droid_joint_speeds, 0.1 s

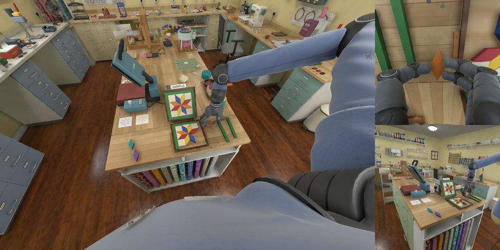R joints 102 50 -121 123 -67 -6 75, 605 -289 38, 0 0 -100, 11 99 0, 22, tips 0 -24 159, 15 21 161, -15 21 160. Torso joints 764. Base. Head -12 52. Camera 129 -24 712, 59 -13 -80, -22 -98 0

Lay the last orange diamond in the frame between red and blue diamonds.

[0.03, -0.13, 0.01, 0.13, 0.01, -0.01, -0.77, 0.95, 0.000, 0.000, 0.000, 0.000, 0.000, 0.000, 0.000, 0.000, 0.000, 0.007, 0.000, 0.000, 0.00, 0.00, 0.00]
